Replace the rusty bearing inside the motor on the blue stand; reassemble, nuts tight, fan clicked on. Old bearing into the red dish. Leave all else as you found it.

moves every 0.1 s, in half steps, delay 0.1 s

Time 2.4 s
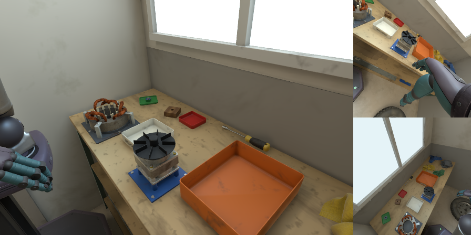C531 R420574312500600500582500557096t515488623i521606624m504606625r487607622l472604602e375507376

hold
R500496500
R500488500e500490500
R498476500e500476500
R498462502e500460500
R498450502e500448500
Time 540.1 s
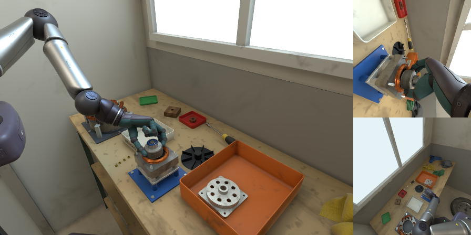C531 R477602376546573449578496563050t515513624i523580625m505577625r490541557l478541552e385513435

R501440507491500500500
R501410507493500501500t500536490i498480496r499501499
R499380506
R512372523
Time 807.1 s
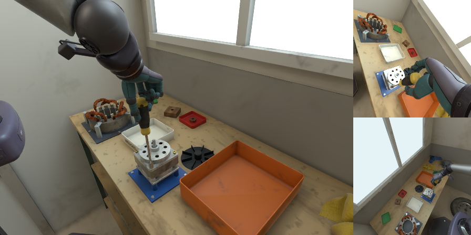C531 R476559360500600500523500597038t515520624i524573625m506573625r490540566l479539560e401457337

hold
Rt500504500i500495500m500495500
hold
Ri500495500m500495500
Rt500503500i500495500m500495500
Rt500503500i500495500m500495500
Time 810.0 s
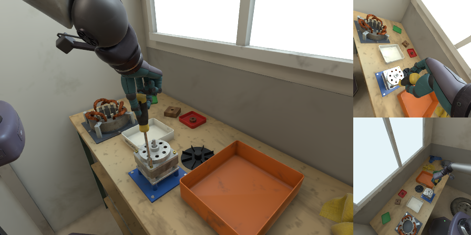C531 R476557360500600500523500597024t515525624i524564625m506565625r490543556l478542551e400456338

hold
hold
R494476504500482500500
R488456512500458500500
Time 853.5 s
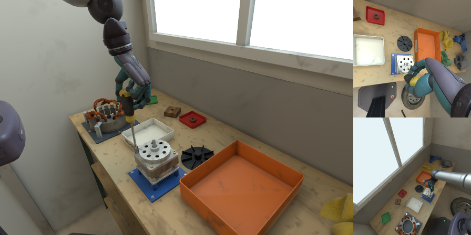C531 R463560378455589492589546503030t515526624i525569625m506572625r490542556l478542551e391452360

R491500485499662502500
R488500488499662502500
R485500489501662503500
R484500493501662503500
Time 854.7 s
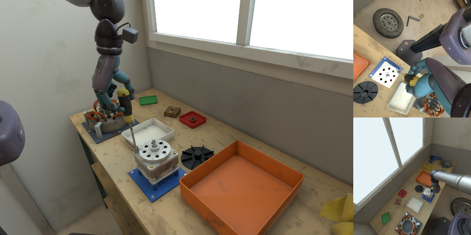C531 R461560377535589530425546452030t515525624i525569625m506572625r490542556l478542551e390453368

hold
hold
hold
hold
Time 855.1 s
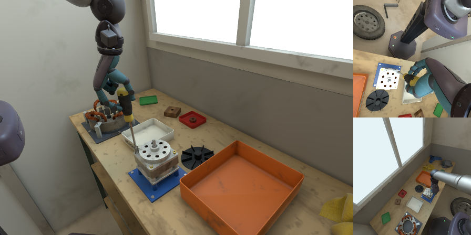C531 R461560377543589517413545480030t515526624i525569625m506572625r490542556l478542551e390453369

hold
Rt501519494i498490497m500486495
Rt500507498i499496499m500495498
Rt500499500i500501500m500501500
Rt500498500i500503500m500503500
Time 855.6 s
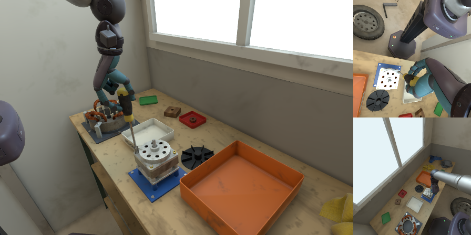C531 R461561377543589517413545481031t515525624i524569625m506572625r490542556l478542551e390453369

Rt500496500i500505500m500506500
Rt500494500i500506500m500506500r500498503l500499503
Ri499504500m500502500r500498506
Rm500499500r500498506l501498506
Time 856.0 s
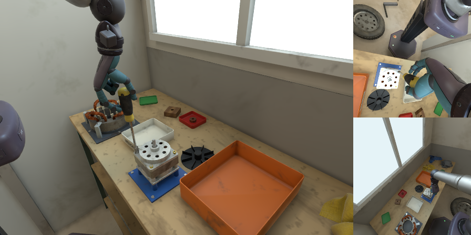C531 R461561377544588517413546481039t514522624i524573625m506576625r490542556l478542551e390453369

R499498497500498500500r500500503
R500494496498476504500r500500502l500500503
R502490495495448506500r500500502l500500502
R505486494494410508500
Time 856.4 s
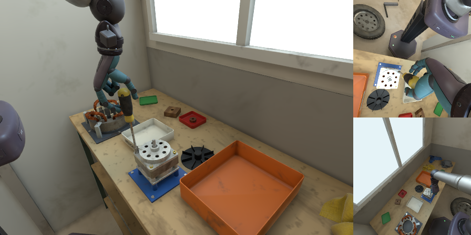C531 R461560377543588518414546479044t514517624i524576625m506577625r490540562l478539557e390453369

R508486493491378509500r500500502e509500491
R508486493490354508500r500500502l501500501
R510490493488342508500
R509492495487338505500
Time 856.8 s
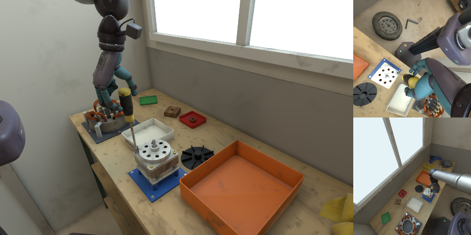C531 R462559377529591531429542443044t514517624i524576625m506576625r490540564l478539559e391453368

R509496500486336502500
R508496501486336498500
R507498503487334494500
R505498504488334492500
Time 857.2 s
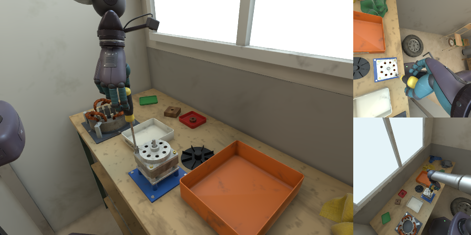C531 R462558377493594535505535407044t514517624i524576625m506576625r490540566l479539559e389452366

R504498506489336491500
R501498507492340488500
R499498508495348487500
R498498505497360488500
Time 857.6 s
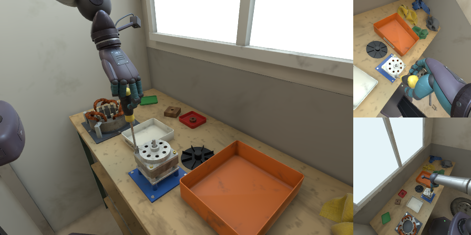C531 R462558378475596515576529442044t514517624i524576625m506576625r490540566l479539559e383450361

R497496503500372487500
R497498501500384487500e484496467
R498498499501390487500
R498498499502394490500e505500460
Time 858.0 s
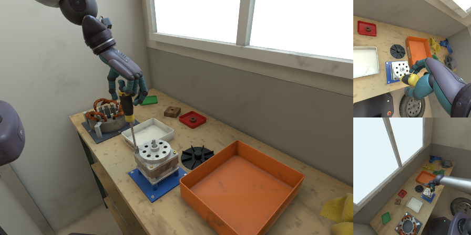C531 R462558378476597496597524505044t514517624i524576625m506576625r490540566l479539559e378449357

R496498498504396491500
R496498498506392492500
R496498498508386493500
R496498498510378493500e552510453
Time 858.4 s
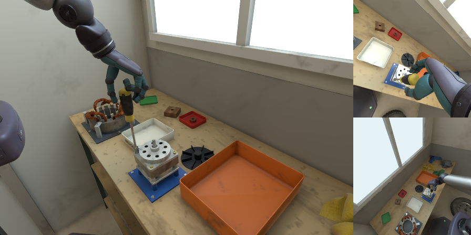C531 R462558378485598487581519555044t514517624i524576625m506576625r490540566l479539559e379450351

R498498499513368495500
R498498499515354496500
R497498497516344499500
R497498497517338501500
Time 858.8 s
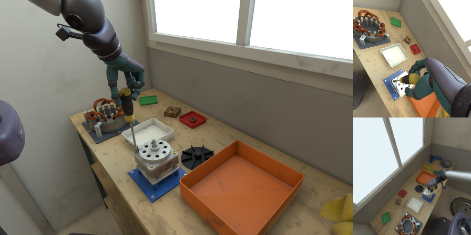C531 R462558378497599486531514594044t514517624i524576625m506576625r490540566l479539559e388451344

R498500495515336505500
R498504495514336508500
R501508494510350511500
R501510494508372512500
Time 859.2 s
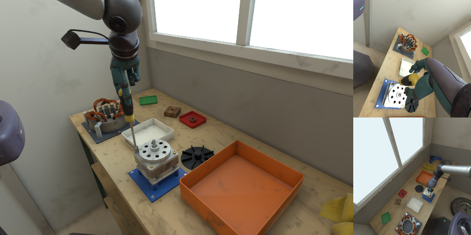C531 R462558378504600495450506586044t514517624i524576625m506576625r490540566l479539559e405459336

R502508496504410511500
hold
R498502499501476503500
hold
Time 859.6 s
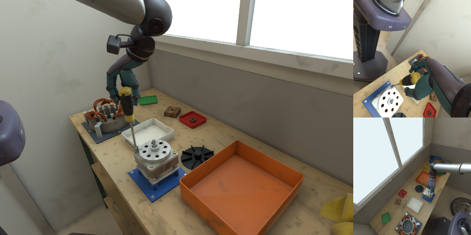C531 R462559378500600500411500546044t514517624i524576625m506576625r490540566l479539559e418467335

hold
hold
Rt501502500i500498500m500498500
Rt501504500i500496500m500495500
Ri500496500
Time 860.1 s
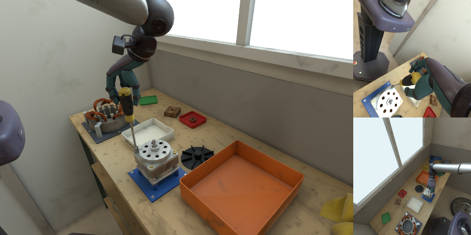C531 R462559378500600500409499542044t514517624i524576625m506576625r490540566l479539559e419467336

Rt500504500i500496500m500496500
Ri500496500m500496500
Rt500503500i500496500m500496500
Ri500496500m500496500
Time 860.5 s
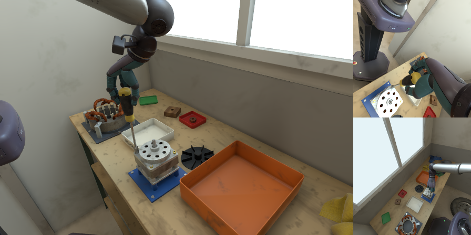C531 R462559378500600500409500542034t515522624i524571625m506571625r490540566l479539559e419467336

Rt500503500i500496500m500496500
Rt500498500i500496500m500501500
Ri500496500m500501500
Ri500498500
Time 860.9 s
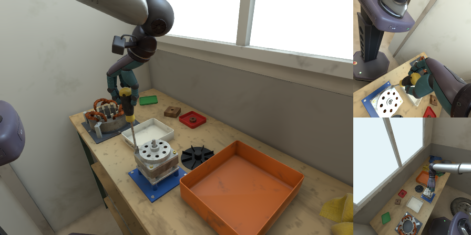C531 R462559378500600500409500543030t515522624i524566625m506568625r490540566l479539559e419467336

Rt501510499i500498499m500495499
Rt501519496i499494498m500491497r500500497l500500497
hold
Rt501517496i499491498m500491497r500500497l501500497
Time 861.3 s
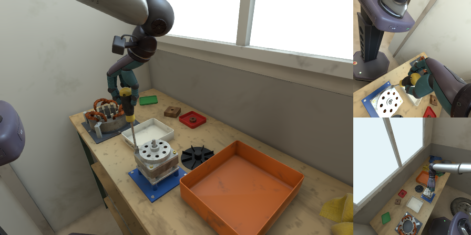C531 R462559378500600500409500543027t515524624i524565625m506567625r490540565l479539559e419467336

Rt502520495i498489497m500489496r500500497l501501498
Rt502523493i498488496m499487495l501501498
Rm499488495r500500497l500500498
Rt502525492i498487496m499487495r500501497l500500498
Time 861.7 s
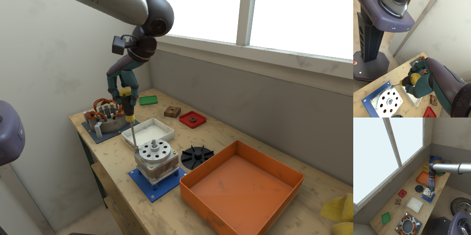C531 R462559378500600500409500543026t515524624i523564625m506566625r490540561l479540555e419467336

R496498498500518500500l500500498
R496498498500544500500
R496498498500574500500r500501498l500501498
R498498499500594500500
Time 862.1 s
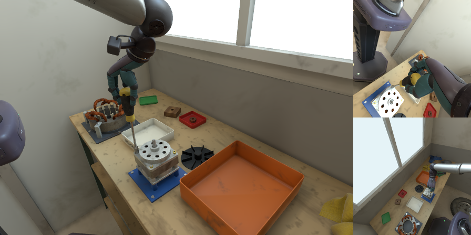C531 R462559378500600500413500548026t515525624i523564625m506566625r490541558l479540553e418467335

R498498499500606500500
R498498499500610500500r500501499l500501499
R498498499500612500500t502526492m500486495
R498498499500612500500t502525492m500487495r499501499
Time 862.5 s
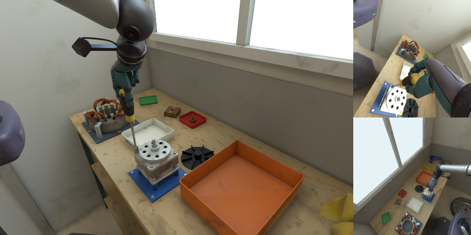C531 R462559378499600500453500588026t515525624i523564625m506566625r490542556l478542551e409461334

R499498497501614498500t503528491i499486495m500485494
R499498497501614498500t502525492i499488496m500487495
R497498497501614498500t502526492i498487496m500486495r500501500
R497498497500614500500t503529490i497486495m499484494
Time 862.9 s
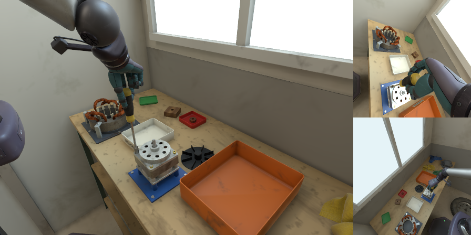C531 R462559378500600500511500599026t514525624i524564625m506566625r489543556l478542551e396455337

R497498497500612500500t503531489i498485495m499484493
R498498499500612500500t503528491i498487495m499485494
R499498497499604497500t503526492i498488496m500486495
R499498497498594499500i498488496
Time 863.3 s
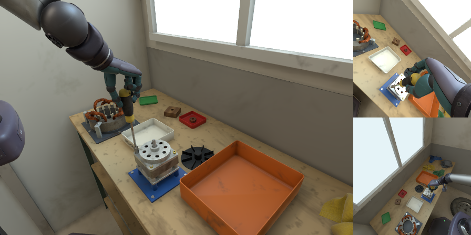C531 R462559378499600500564500577025t514524624i524563625m506566625r490543556l478542551e383450345

R497500497498582499500
R498500499500570500500t503526492m499487495
R498500499501558498500i498489496
R500498500501548498500t504527491i498488496m499486494
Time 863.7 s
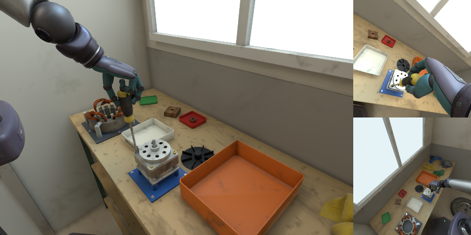C531 R462559377499600500590501543026t514524624i524563625m506566625r490543556l478542551e375449350

R500498500501542498500t503526492i498489496
R500498500501540498500t504529490i498487496m500485494
R501498498500538500500t503526492i498489496m500487495
R501498498500540500500
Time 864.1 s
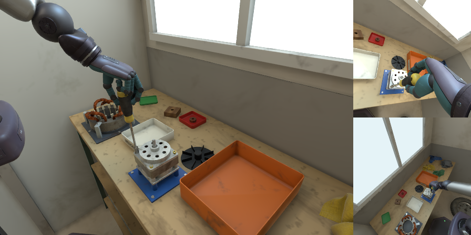C531 R462559378500600500598500522025t515524624i524563625m506566625r490543556l478542551e372449353

R501498498500544500500
R501498498501550498500e500502513
R502498496501552498500
R502498496501558498500
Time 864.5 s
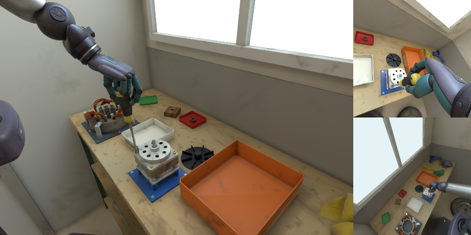C531 R461559378500600500600500500026t515524624i523563625m506566625r490543556l478542551e372449354

R503498499499576497500t504528491i498487496m499486494
R503498499498592499500t503526492i499489497m499487495
R503498499498606499500t503528491i498487496m499486494
R503498499501612498500t503526491i498488496
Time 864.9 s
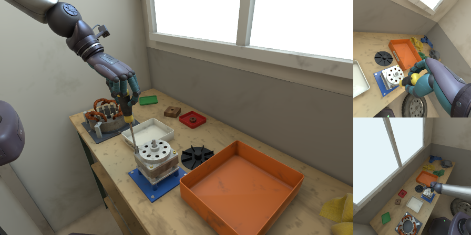C531 R462559377500600500593500463026t515524624i524564625m506566625r490543556l478542551e374449357

R500498500501614498500t504530489i498486495m500485493
R498498499498614499500t503527491i499488496m500486494
R498498499498614499500t504530490i498486495m500485494
R496498498499614502500t505533488i497485495m499483493
